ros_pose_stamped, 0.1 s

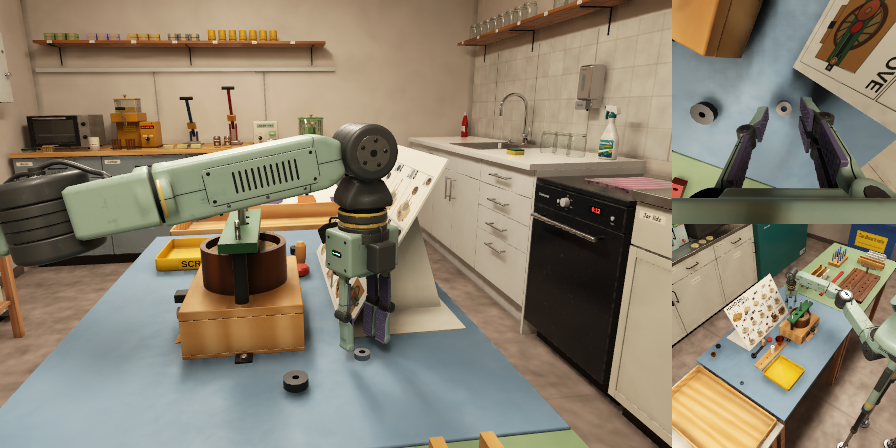R 895 -56 39, 0 0 -100, 77 63 0, 39. Base. Camera 882 -630 337, -4 97 -25, 100 3 -1
pose: {position: {x: 0.8947, y: -0.0565, z: 0.0393}, orientation: {x: -0.429, y: -0.903, z: -0.001, w: 0.002}}
gripper: {position: 0.0395}
base: {forward: 0.0000, left: 0.0000, turn_left: 0.000}

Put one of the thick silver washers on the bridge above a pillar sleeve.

pose: {position: {x: 0.8947, y: -0.0565, z: 0.0263}, orientation: {x: -0.429, y: -0.903, z: -0.001, w: 0.002}}
base: {forward: -0.0001, left: 0.0002, turn_left: 0.000}
